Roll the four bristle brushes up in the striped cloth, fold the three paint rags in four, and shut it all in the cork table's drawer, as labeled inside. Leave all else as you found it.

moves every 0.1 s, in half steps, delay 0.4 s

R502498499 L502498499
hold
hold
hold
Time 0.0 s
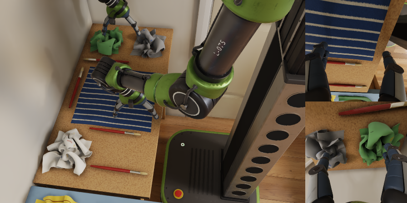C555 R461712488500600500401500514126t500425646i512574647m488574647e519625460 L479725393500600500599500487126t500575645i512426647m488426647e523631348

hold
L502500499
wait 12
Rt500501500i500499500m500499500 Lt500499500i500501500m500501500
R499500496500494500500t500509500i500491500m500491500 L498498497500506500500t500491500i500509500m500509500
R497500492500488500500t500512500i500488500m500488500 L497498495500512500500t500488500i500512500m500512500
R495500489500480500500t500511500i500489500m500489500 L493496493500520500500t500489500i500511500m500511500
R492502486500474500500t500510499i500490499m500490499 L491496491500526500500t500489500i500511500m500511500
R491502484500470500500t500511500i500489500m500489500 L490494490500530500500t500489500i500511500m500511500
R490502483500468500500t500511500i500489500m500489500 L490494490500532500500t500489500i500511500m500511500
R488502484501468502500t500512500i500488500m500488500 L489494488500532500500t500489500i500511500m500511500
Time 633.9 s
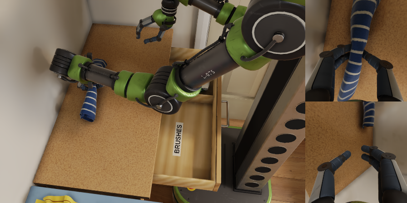C555 R485708474427567485431428510024t500479646i512520647m488520646e590669445 L438721423485593533599514505015t500516645i512485646m488483646e507657368

Lt500499500
L504494499i500502499m500502499
Lt500503500i500497500m500499500
hold
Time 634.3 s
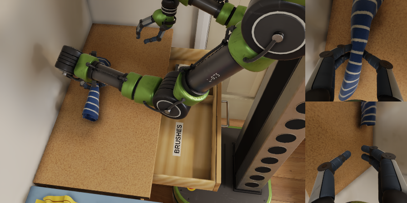C555 R485708474427567485431428510024t500479646i512520647m488520646e590669445 L440718422480592533598520505016t500517645i512485646m488483647e512661366

hold
L502500499m500499500
hold
hold
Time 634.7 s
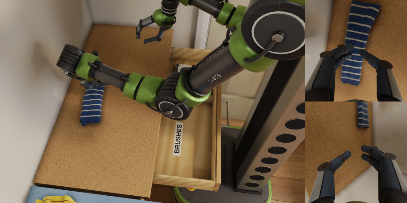C555 R485708474427567485431428510024t500479646i512520647m488520646e590669445 L441718422479592533598521505016t500517646i512485646m488483647e513661366

R502496499 L502496499
R502486499e498488501 L502484499e498486501
R502468499e498470501 L502468499e498468501
R502450499e498454501 L502450499e498452501
R502440499e498446501 L502440499e498444501
R502442499e498444501 L502440499e498444501
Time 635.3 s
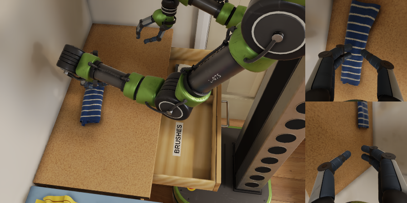C555 R485708474427567485431428510024t500479646i512520647m488520646e590669445 L441717422479592533598521505020t500519646i512482647m488482647e513661366

R502452499e498448501 L502452499e498448501
L502470499
hold
hold
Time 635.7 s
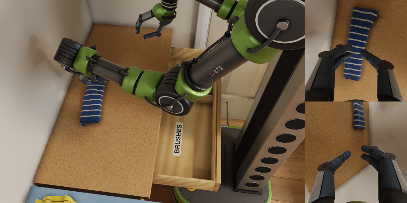C555 R485700474427567485431428510024t500479646i512520647m488520646e590663445 L441710422479592533598521505020t500519646i512482647m488482647e513655366

hold
R494500495500500497500t500496500i500504500m500504500 L502500496t500503500i500496500m500496500
R485504486498500494500t500488500i500512500m500513500 L501502492t500512500i500488500m500488500
R471508476497500490500t500480499i500520500m500521500 L501506487501502502500t500520500i500480500m500480500
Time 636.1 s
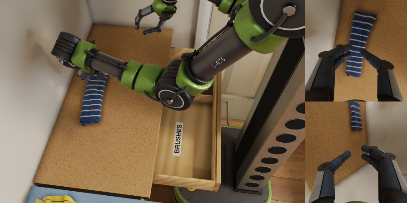C555 R485696474427567485431428510024t500479646i512520647m488520646e590656445 L441705422479592533598521505020t500519646i512482647m488482647e513649366

R461514469495500486500t500475499i500525500m500526500 L500508483t500525500i500474500m500475500
R454518466496500483500t500473500i500528500m500528500 L499510481500504503500t500527500i500472500m500472500
R451518466496500483500t500480500 L498510480t500522499i500477499m500477499
R452518463496500483500 L498510480t500514499
R452518463494500482500 L499510478500502500500
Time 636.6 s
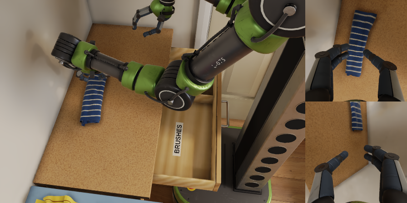C555 R483696472429569485429430510045t500469646i512530647m488530647e588657447 L441706421479592533598521504040t500529646i512473647m488472647e514649365

R452518463494500482500 L499510478501504502500
R452518463494500482500 L499510478i500499500m500499500
R452518463496500483500 L499510478500504503500
R451518461494500482500 L498512480
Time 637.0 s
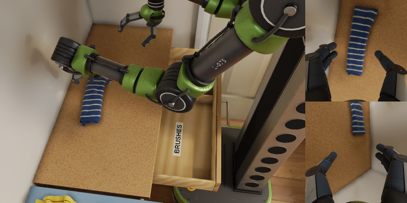C555 R475700467436575483423437512097t500442646i512557647m488556647e579659453 L440707418478592534598522503095t500557646i512445647m488444647e514650364

R450518464496500481500 L498512480500504503500
R450518464496500481500 L498512480
R452522463494500482500 L499514481
R452524463493502483500 L497514482500502500500
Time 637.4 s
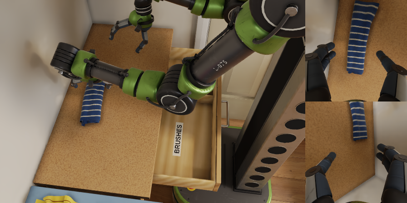C555 R467703461444581481417446514100t500441646i512558647m488558647e568660456 L440709415478591534597523501100t500559645i512442646m488442646e515650363

R455526464493502483500 L498516484499502498500
R456526465493502483500 L497516485500502497500
R456526465493500483500 L496518488499502496500
R457528467494500482500 L496518491501500494500
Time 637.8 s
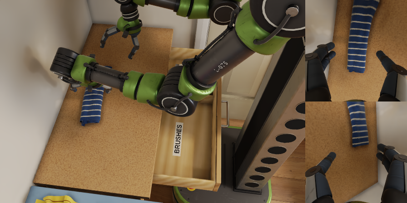C555 R459707455453586479412455515100t500441646i512558647m488558647e556659458 L439712412478591535597524499100t500559645i512442646m488442646e515650362

R457528467493500480500 L495518493500500493500
R456530465492502481500 L495518493500500493500
R455530468492502481500 L495520493500500493500
R457530467493502483500 L497520495
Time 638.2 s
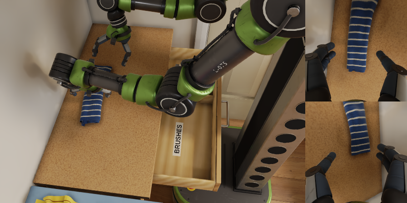C555 R452711449461589476408465518100t500441646i512558647m488558647e544656459 L438715410480592535597522498100t500559645i512442646m488442646e514650361

R463524472494502485500 L495516496499500496500
R474518477496500488500 L498514497499500496500
R485510486497500492500
hold
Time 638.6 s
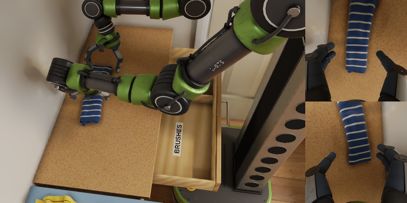C555 R444717443472592472405477520100t500441646i512558647m488558647e527650458 L437718408484592535598518498100t500559645i512442646m488442646e509648362

hold
R502498499 L503498500
hold
hold
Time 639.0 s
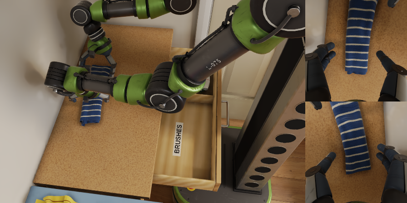C555 R439720440478593470404484520100t500441646i512558647m488558647e519646458 L437721408486593534599516498100t500559645i512442646m488442646e508647362

R500500500 L500500500
R500504500500500497500 L500504500500500497500
R500508500499500496500 L500508500499500496500
R498510501498500494500 L500512500501500494500
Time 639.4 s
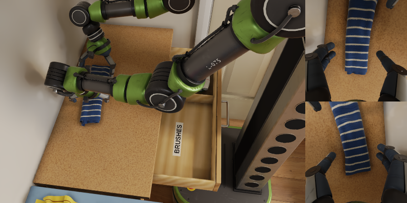C555 R439721439478593470403484521100t500441646i512558647m488558647e519646458 L437721408486593534599516498100t500559645i512442646m488442646e507646362

R498512501498500494500 L500512500500500493500
R498514501498500494500 L497512500500500493500
R497514500498500494500 L497512500
R500514500498500494500 L500514500499500496500
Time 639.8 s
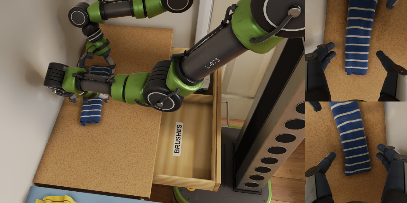C555 R439722439480593470403486521100t500441646i512558647m488558647e517645458 L437722408488593534599514498100t500559645i512442646m488442646e506646363

R500512500499500496500 L500514500499500496500
R500512500499500496500 L502514499499500496500
R500512500 L502512499
R502512499 L502512499500500497500
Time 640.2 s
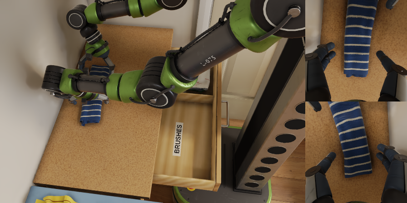C555 R438724439484593468403490521100t500441646i512558647m488558647e512641458 L436725408491594534599510498100t500559645i512442646m488442646e502643364

R504512499500500497500 L504512499
R503510500 L502510499
hold
hold
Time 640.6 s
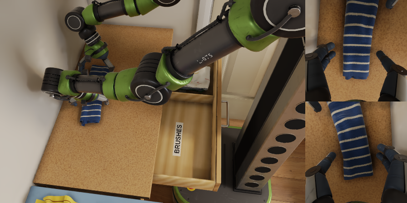C555 R438727440486594468402492521100t500441646i512558647m488558647e508638458 L436727408493594534600508498100t500559645i512442646m488442646e499640365

hold
L504500499
hold
hold
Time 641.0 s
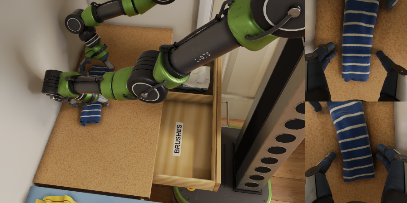C555 R438729440487594468402493521100t500441646i512558647m488558647e506637458 L436729408494594534600507498100t500559645i512442646m488442646e497639365

hold
hold
R504498499
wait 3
Rt500503500i500497500m500497500 Lt500496500i500504500m500504500
R504498499t500505500i500496500m500495500 L503498500499500498500t500494500i500506500m500506500
Ri500495500m500495500 L504498499
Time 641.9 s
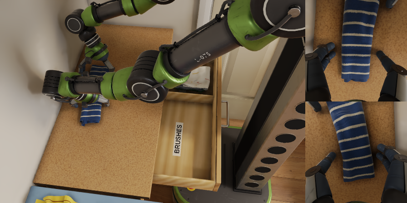C555 R438729440487594468402493521100t500441646i512558647m488558647e506637458 L436729408494594534600507498100t500559645i512442646m488442646e497639365

Rt500505500i500495500m500495500 Lt500494500i500506500m500506500
R504498499499500498500t500505500i500495500m500495500 L504498499502500499500t500494500i500506500m500506500
Rt500505500i500495500m500495500 Lt500494500i500506500m500506500
R504500499t500505500i500495500m500495500 L504500499t500494500i500506500m500506500
Rt500505500i500495500m500495500 Lt500495500i500506500m500506500
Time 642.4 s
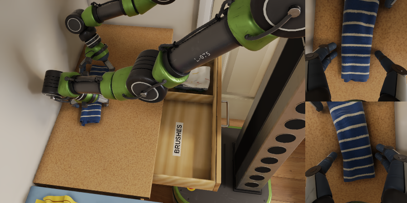C555 R438729440487594468402493521092t500445646i512554647m488554647e507637458 L436729408494594534600507498091t500554645i512447646m488447646e497639365

R507498500t500505500i500495500m500495500 L504500499499500498500t500495500i500506500m500506500
R507498500t500505500i500495500m500495500 Lt500495500i500505500m500506500
Rt500505500i500495500m500495500 L504498499t500495500i500505500m500505500
Rt500505500i500495500m500495500 Lt500495500i500505500m500505500
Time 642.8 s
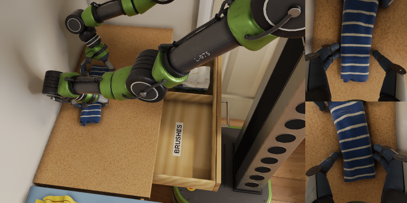C555 R438729440487594468402494521081t500450646i512549647m488548647e506636459 L436729408495594535600506498077t500548645i512453646m488453646e496639365

R504498499499500498500t500505500i500495500m500495500 L506496498t500495500i500505500m500505500
Rt500505500i500495500m500495500 Lt500495500i500505500m500505500
R504496499t500505500i500495500m500495500 Lt500495500i500505500m500505500
Rt500505500i500495500m500495500 L504496499502500499500t500495500i500505500m500505500
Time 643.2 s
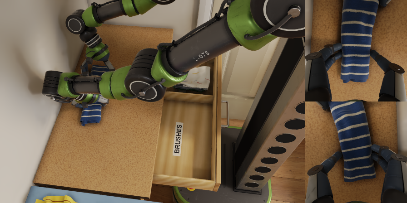C555 R439729440487594468402494521070t500456646i512543647m488543646e507637459 L437729408496594534600505498065t500542645i512459646m488460646e496638366

R506496498502500499500t500505500i500495500m500495500 Lt500495500i500505500m500505500
Rt500505500i500495500m500495500 Lt500495500i500505500m500505500
Rt500505500i500495500m500495500 L503498498499500498500t500495500i500505500m500505500
Rt500505500i500495500m500495500 Lt500495500i500505500m500505500
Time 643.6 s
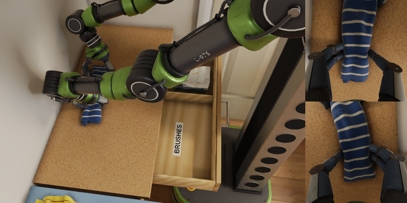C555 R439729440488594467402495521059t500462646i512538647m488538647e506636459 L437729408496594534600505498054t500536645i512465646m488465646e497639365

Rt500505500i500495500m500495500 Lt500495500i500505500m500505500
Rt500505500i500495500m500495500 L504498499t500495500i500505500m500505500
Rt500506500i500494500m500495500 Lt500495500i500505500
Rm500494500 Lt500499500i500505500m500506500
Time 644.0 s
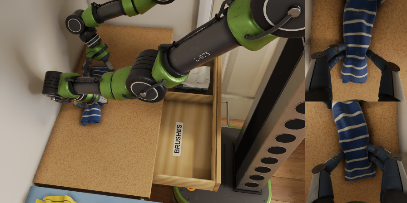C555 R439729439489594468402495521048t500468646i512532647m488534647e506637458 L437729408496594534600505498044t500531645i512471646m488469647e496638365

Rt500501499i500494499 Li500506499m500502499
Ri500493499m500494499 Lt500499499i500506499
R504496499m500493499 Li500507499
Rt500501500i500494500
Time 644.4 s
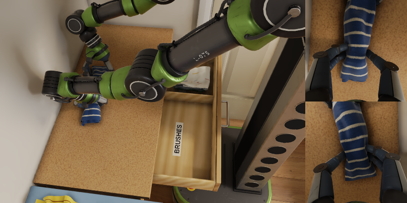C555 R439729439489594468402495521044t500470646i512529647m488532647e506637458 L437729408497594534600504498042t500530646i512473647m488469647e496638365

Ri500495500m500495500 Li500505500
Ri500495500m500495500 Li500505500
R503498500i500495500m500495500 L502496499
Ri500495500m500494500 Li500505500
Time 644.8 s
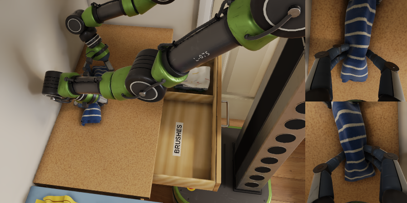C555 R439729439489594468402495521038t500471645i512523647m488527647e507637458 L437729408497594534600504498038t500530646i512478646m488471646e496638365

Ri500495500m500494500 Li500505500
Ri500494500m500494500 Li500506500
Ri500494500m500493500 Li500506499
Ri500494499m500493499 Li500507499
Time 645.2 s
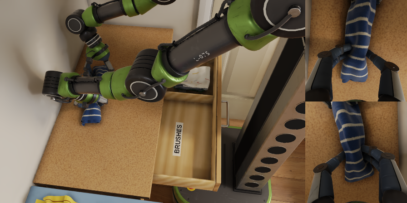C555 R439729439488594468402495521034t500470646i512519647m488523647e507637458 L437729408497594534600504498036t500529645i512482647m488471646e496638365

Ri500493499m500492499 Li500508499
Ri500493499m500492499 Lt500496499i500505498m500503500
Ri500493499m500492499 Lt500487497i500511495m500509498
Ri500493499m500492499 Lt500479493i500517492m500515496
